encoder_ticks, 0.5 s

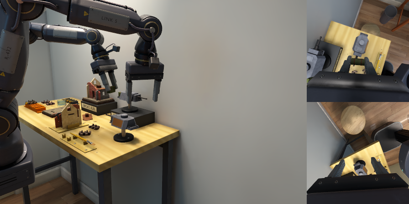R joints 17 12 -13 79 -3 81 -96, 417 -441 224, 8 19 -98, -91 42 0, 80. L joints -31 49 18 63 -17 65 -28, 497 -169 216, 8 -36 -93, -97 -24 0, 38. Torso joints 467. Base. Camera -90 -959 389, 71 66 -24, 68 -73 1
2247,2186,1897,2945,2019,2966,952,80,1695,2606,2250,2766,1852,2793,1728,38,467,0,0,2048

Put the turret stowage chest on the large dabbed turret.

2246,2186,1898,2945,2018,2966,953,80,1574,2852,2259,2416,1838,2909,1676,34,466,0,0,2048
